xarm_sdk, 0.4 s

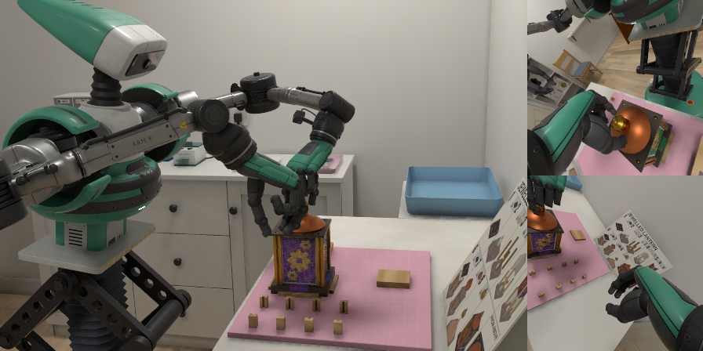R 465 -248 261, 0 1 -100, 86 51 1, 16, tips 15 31 125, 24 62 125, 6 63 126, -10 40 66, -22 39 60. L 441 89 203, 1 1 -100, 56 83 1, 28, tips 15 -17 125, 15 -77 125, 6 -43 72, -10 -41 64, -22 -40 56. Base. Camera 700 -1192 585, -25 94 -24, 97 25 -4
right.set_servo_cartesian([465.2, -247.6, 261.0, 179.6, -0.3, 120.9])
right.set_gripper_position(142)
right.move_thumb(15.1, 31.4, 124.9)
right.move_index(23.9, 62.2, 125.1)
right.move_middle(5.9, 62.5, 125.8)
right.move_ring(-10.1, 40.2, 65.7)
right.move_little(-21.6, 39.0, 59.8)
left.set_servo_cartesian([441.5, 88.9, 203.2, 179.3, 0.2, 146.2])
left.set_gripper_position(249)
left.move_thumb(14.8, -16.9, 124.7)
left.move_index(14.8, -76.6, 125.3)
left.move_middle(6.0, -43.5, 72.4)
left.move_ring(-10.3, -40.7, 63.7)
left.move_little(-21.8, -39.9, 56.3)
base.move(0.0, 0.0, 0.0)

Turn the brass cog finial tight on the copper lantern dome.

right.set_servo_cartesian([464.9, -247.6, 261.0, 179.6, -0.3, 120.9])
right.set_gripper_position(146)
right.move_thumb(15.1, 31.2, 124.9)
right.move_middle(5.8, 62.6, 125.8)
right.move_ring(-10.1, 40.2, 65.4)
right.move_little(-21.4, 39.0, 59.8)
left.set_servo_cartesian([442.1, 89.5, 204.3, 180.3, 0.4, 194.9])
left.move_thumb(14.9, -17.0, 124.8)
left.move_middle(6.0, -43.6, 73.5)
left.move_ring(-10.3, -40.5, 66.3)
left.move_little(-20.9, -38.9, 59.5)
base.move(-0.2, 0.0, 0.0)
